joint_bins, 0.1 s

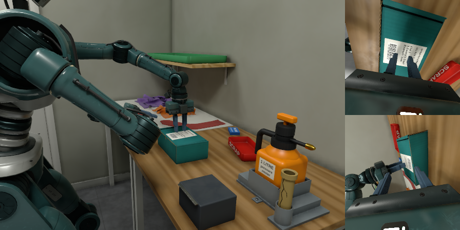R joints 50 13 -100 117 -21 -106 5, 406 11 146, 93 0 -36, -36 1 -93, 64. L joints 90 8 -114 65 99 -68 -36, 546 37 105, 3 0 -100, 100 -2 3, 27. Torso joints 410. Base. Camera 129 -842 442, 38 88 -28, 92 -40 0

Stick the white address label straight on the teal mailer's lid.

128 130 127 135 127 124 127 162 127 128 128 129 127 128 130 62 128 128 128 128
